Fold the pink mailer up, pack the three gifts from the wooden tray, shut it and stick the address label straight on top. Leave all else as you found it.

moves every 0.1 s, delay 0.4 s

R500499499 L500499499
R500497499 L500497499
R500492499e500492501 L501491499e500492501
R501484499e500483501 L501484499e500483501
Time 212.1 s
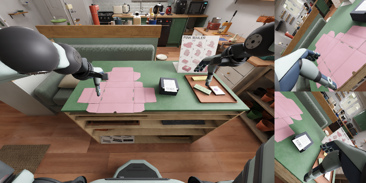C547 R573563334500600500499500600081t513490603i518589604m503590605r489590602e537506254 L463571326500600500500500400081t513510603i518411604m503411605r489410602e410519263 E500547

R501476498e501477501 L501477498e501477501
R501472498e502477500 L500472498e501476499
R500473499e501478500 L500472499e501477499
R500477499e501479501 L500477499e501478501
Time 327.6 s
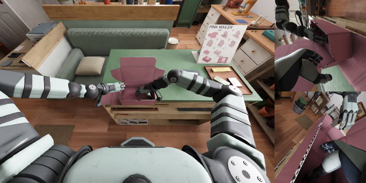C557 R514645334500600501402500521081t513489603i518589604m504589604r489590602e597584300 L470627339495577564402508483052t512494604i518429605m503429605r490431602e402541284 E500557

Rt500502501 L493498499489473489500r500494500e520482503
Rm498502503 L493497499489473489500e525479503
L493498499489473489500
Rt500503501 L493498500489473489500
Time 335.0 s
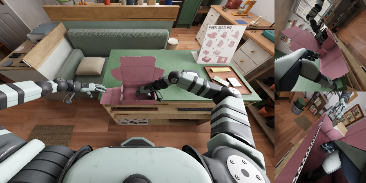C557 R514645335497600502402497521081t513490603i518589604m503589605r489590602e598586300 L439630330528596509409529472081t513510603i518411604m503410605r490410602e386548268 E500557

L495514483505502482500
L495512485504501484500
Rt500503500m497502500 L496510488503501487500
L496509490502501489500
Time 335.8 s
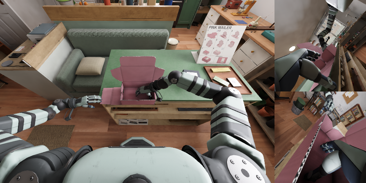C557 R514646335497600502402497522081t513490602i518589604m503590605r489590602e598586300 L436639315571569516433573485081t513510603i518411604m503410605r490410602e379574259 E500557

L501519489504490489500
L503520490505485490500e508535490
L506523492505477492500e505529481
L507525495504472493500e506527478
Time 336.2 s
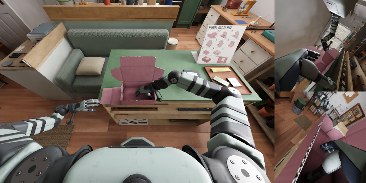C557 R514646335498600502402498522081t513490602i518589604m503590604r489590602e597586300 L435643311580556520445583487081t513510603i518411604m503410605r490410602e381586261 E500557

L508526496504470494500e510531476
L509526497504470494500e515537471
L510526497504470494500e521541465
L508523501504473495500e525539468
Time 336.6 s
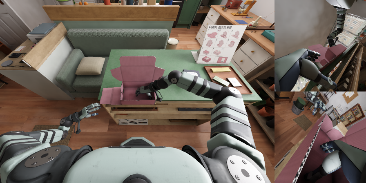C557 R514645335498600502402497522081t513490602i518589604m503590605r489590602e598586300 L437651308578543545461590481081t513510603i518411604m503410605r490410602e384600257 E500557

L505518509503479496500e524532478
Rm498502502 L503511519501486498500e518521490
L501505526e510511501
L499496525
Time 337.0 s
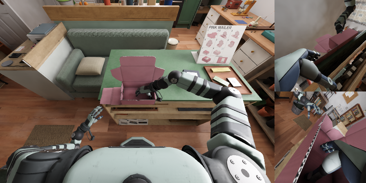C557 R514645335497600502402497522081t513491602i518589604m503590605r489590602e598586300 L440661308556533576480594474081t513510603i518411604m503410605r490410602e390615245 E500557

L499486517500500500500
Rm498501501 L499476510498502501500
L499468508494505503500
L499464507491511506500m501500500
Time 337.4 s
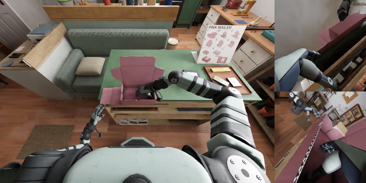C557 R514645335497600502402497522081t513491602i518589604m503590606r489590602e597586300 L440664316543530585486595473081t513510603i518411604m503410605r490410602e397624240 E500557

L499466503489516508500
L500469501489519508500
L501471502490521508500
L502473506492522508500
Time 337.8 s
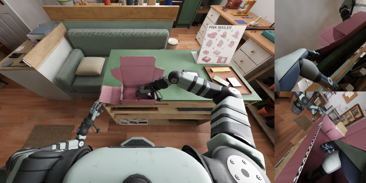C557 R514645335497600502402497522081t513491602i518589604m503590606r489590602e598586300 L440653320546536581482593469081t513510603i518411604m503410605r490410602e390615243 E500557

L503476510493522508500
Rm498501501 L504479512494522508500i500498499
L505480514494522509500i500497499
L507480515495522509500
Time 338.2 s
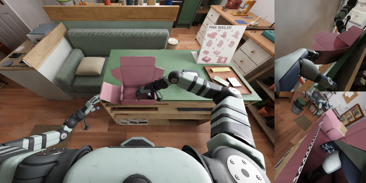C557 R514645335497600502402497522081t513491602i518589604m503590605r489590602e598586300 L441641320560553560462585463081t513510603i518412605m504410605r490410602e379591245 E500557

L510480515495521509500
L514480516496521509500i500496499
Rm497501501 L518480518497522510500
L524481518497520509500i500497499e515510547
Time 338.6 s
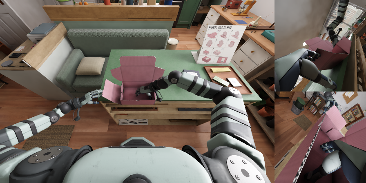C557 R514645335497600502402497522081t513491602i518589604m503590605r489590602e598586300 L443632324568565535441576473081t513510603i518413605m504410605r490410602e377582247 E500557

L529484516497515507500
L533489513498510505500
Rt499503501 L536493511
L530497508
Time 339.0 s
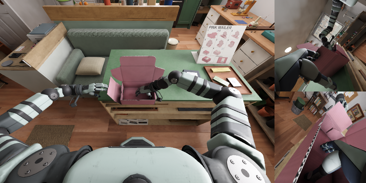C557 R514645335497600502402497522081t513491602i518589604m503590605r489590602e598586300 L450624330566575511426567491081t513511603i518411604m504410605r490410602e380584258 E500557

L515499504i499500500m499500500
Li500502501
hold
hold
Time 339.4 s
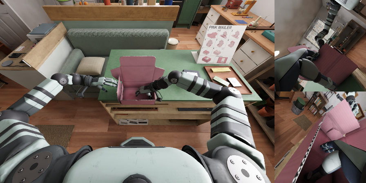C557 R514645335497600502402497522081t513490602i518589604m503590605r489590602e598586300 L463620335562578501422562499081t513511603i518409603m504411605r490410602e386586273 E500557

hold
hold
L501502501m500499499
Rm498502501
hold
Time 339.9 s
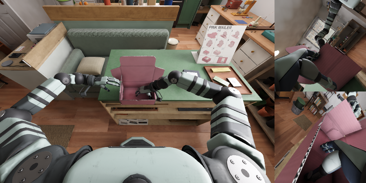C557 R514645335497600502402497522081t513490603i518589604m503589605r489590602e598586300 L465619335562578502422562499081t513511603i518411604m503411605r490410602e387587275 E500557

Lm500499500
L501500500
hold
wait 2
Rt499503500
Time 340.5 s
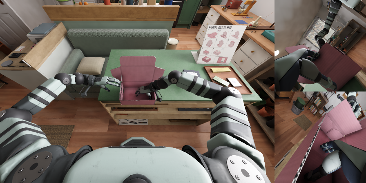C557 R514645335498600502402497522081t513491603i518589604m503590605r489590602e598586300 L466620335562578502422562499081t513511603i518411604m503410605r490410602e387587275 E500557

hold
Lm500499501
hold
hold
Rt498503500 Lm500499500
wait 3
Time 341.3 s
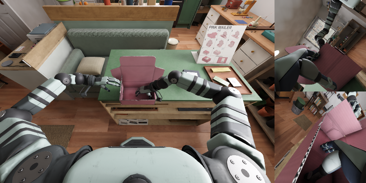C557 R514645335498600502402497522081t513491602i518589604m503590605r489590602e598586300 L466620335562578502422562498081t513511603i518411604m503410606r490410602e387587275 E500557

Rm497502502 Lm500499499
hold
hold
Rt498503501m497501502
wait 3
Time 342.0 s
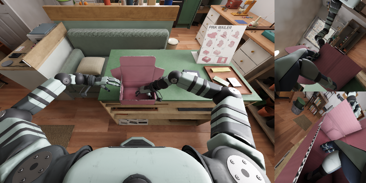C557 R514645335497600502402497522081t513491602i518589604m503590605r489590602e598586300 L466620335562578502422562498081t513511603i518411604m503410605r490410602e387587275 E500557

hold
hold
hold
Rm498502500 Lm501499500
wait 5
Lm499500500
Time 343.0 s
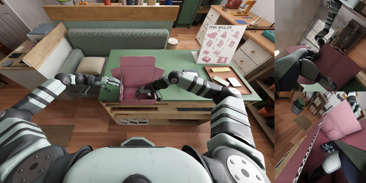C557 R514645335497600502402497522081t513491602i518589604m503590605r489590602e598586300 L466620335562578502422562498081t513511603i518411604m504410605r490410602e387587275 E500557

hold
Rm498502502
L500501501
hold
L503500501t500498501i500503501m500503500r500503500
L512499503t500494501i500506501m500507500r500506500
L519500504t500491501i500509501m500510500r500509500
L522505503t500489501i500510500m500510500r500510500
L520511502t500490500i500510500m500511500r500511500e508510509
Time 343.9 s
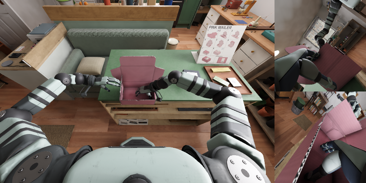C557 R514645335497600502402497522081t513491603i518589604m503590605r489590602e598586300 L466620335562578502422562499081t513511603i518411604m503410605r490410602e387587275 E500557

L516518501500500501500i500511500m500511500r500511500e508512508
L513519501500500504500t500497499i500506500m500505500r500510500e508509508
L512515501500500511500t500498498i500506500m500505500r500504500
Rt499503500 L510510501499500516500t499498499i500505500m500504500r500503500
